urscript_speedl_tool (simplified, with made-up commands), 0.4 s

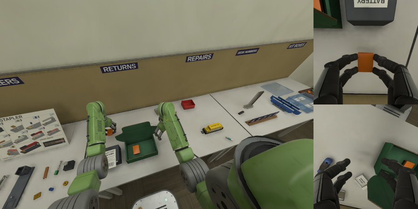R 49 672 380, -1 100 0, -79 -1 -62, 72, tips 19 -44 146, 18 44 147, -18 44 146, -18 -44 146. L -352 696 410, 0 100 0, -96 0 -28, 31, tips 18 23 145, 18 -24 145, -18 -24 146, -18 23 145. Base. Camera 810, 0 71 71, 100 0 0

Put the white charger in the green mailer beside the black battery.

right: speedl(in_tool([-0.117, -0.187, 0.031, 0.01, -0.01, -0.42]), a=5)
right: rq_move(108)
right: set_thumb([0.000, 0.000, 0.000])
right: set_index([0.000, 0.000, 0.000])
right: set_middle([0.000, 0.000, 0.000])
right: set_ring([0.000, 0.000, 0.000])
left: speedl(in_tool([0.000, 0.000, 0.000, 0.00, 0.00, 0.00]), a=5)
left: rq_move(223)
left: set_thumb([0.000, 0.000, 0.000])
left: set_index([0.000, 0.000, 0.000])
left: set_middle([0.000, 0.000, 0.000])
left: set_ring([0.000, 0.000, 0.000])
set_base([0.000, 0.000, 0.000])
